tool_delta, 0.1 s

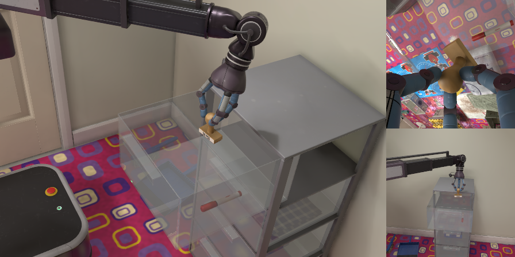R 98 733 925, -29 94 -18, 85 17 -50, 26, tips 0 -21 146, 19 10 146, -18 10 145. Camera 1031, 4 64 77, 100 -7 0

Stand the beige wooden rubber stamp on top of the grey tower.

R554531477500500500485t500507497i492493496m506496497
